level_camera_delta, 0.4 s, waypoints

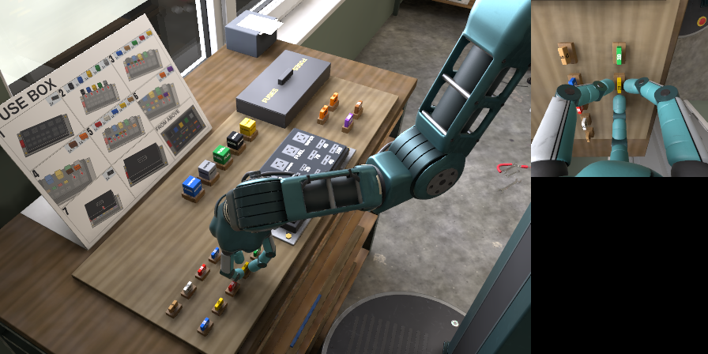R -45 713 488, 0 100 1, 50 0 -87, 16, tips 0 -17 152, 14 8 153, -14 8 153. Base. Camera 756, -1 71 70, 100 1 0

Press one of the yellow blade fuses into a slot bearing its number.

R500504500500500500500t500501501i500500500m500500500 B500500500
